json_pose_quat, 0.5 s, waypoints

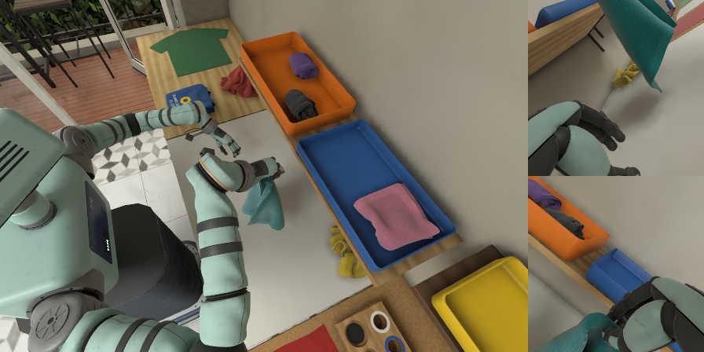R 542 -75 1163, 21 17 -96, 98 0 22, 1, tips 13 36 102, 18 50 105, 3 49 105. L 513 211 902, 12 -24 -96, -68 68 -26, 30, tips 12 -18 104, 18 -61 105, 3 -61 105. Base. Camera 405 -358 1696, 21 46 -86, 92 -39 1
{"right": {"position": [0.542, -0.075, 1.163], "rotation": [0.015, 0.694, 0.706, 0.138], "gripper": 0.001, "thumb": [0.013, 0.036, 0.102], "index": [0.018, 0.050, 0.105], "middle": [0.003, 0.049, 0.105]}, "left": {"position": [0.513, 0.211, 0.902], "rotation": [0.007, -0.373, 0.918, -0.136], "gripper": 0.030, "thumb": [0.012, -0.018, 0.104], "index": [0.018, -0.061, 0.105], "middle": [0.003, -0.061, 0.105]}, "base": [0.000, 0.000, 0.000]}

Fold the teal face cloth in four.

{"right": {"position": [0.544, -0.075, 1.182], "rotation": [0.013, 0.695, 0.706, 0.134], "gripper": 0.000, "thumb": [0.015, 0.051, 0.096], "index": [0.017, 0.036, 0.100], "middle": [0.004, 0.043, 0.102]}, "left": {"position": [0.512, 0.211, 0.903], "rotation": [0.008, -0.374, 0.918, -0.136], "gripper": 0.031, "index": [0.018, -0.060, 0.105], "middle": [0.003, -0.060, 0.105]}}
